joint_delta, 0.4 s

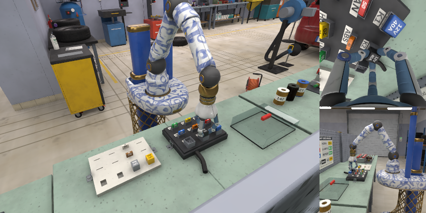R joints -10 25 -12 111 7 42 -6, 492 3 932, 4 -1 -100, 100 1 4, 23, tips 0 -17 145, 18 10 146, -19 10 146. Torso joints 541. Base. Camera 916 -417 1450, -74 37 -56, 47 88 -4

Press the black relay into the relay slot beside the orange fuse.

R503518504501505486497485t500524486i465481475m534481476 T499
